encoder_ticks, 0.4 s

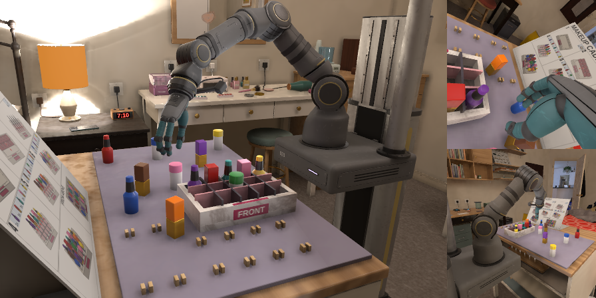R joints 37 40 59 91 -21 33 -23, 567 122 132, 1 1 -100, 74 67 1, 35, tips 12 21 104, 18 69 105, 3 69 105. Torso joints 471. Base. Camera 767 843 377, -38 -87 -32, -92 40 2
2472,2500,2714,3089,1813,2425,1783,35,12,21,104,18,69,105,3,69,105,471,0,0,2048

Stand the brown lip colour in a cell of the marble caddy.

2410,2673,2687,2833,1785,2561,1640,35,11,21,104,18,69,105,3,69,105,471,0,0,2048
